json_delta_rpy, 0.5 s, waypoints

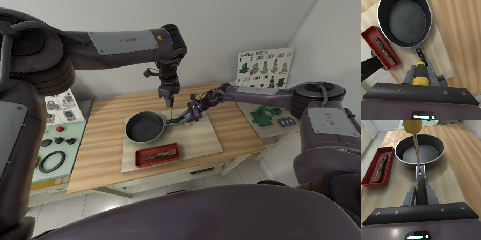R 543 -104 71, 0 77 -64, 100 0 0, 28. L 544 -48 215, 0 0 -100, 86 -51 0, 29. Base. Camera 129 -16 632, 58 -11 -80, -19 -98 0

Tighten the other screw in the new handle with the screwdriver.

{"right": {"position": {"x": 0.1, "y": 0.2, "z": -0.5}, "rotation": {"roll": 0.0, "pitch": 0.0, "yaw": -0.1}, "grip": 0.00}, "left": {"position": {"x": -0.7, "y": -0.2, "z": -0.3}, "rotation": {"roll": -0.1, "pitch": 0.1, "yaw": 60.0}, "grip": 0.00}, "base": {"forward": 0.0, "left": 0.1, "turn_left": 0.0}}
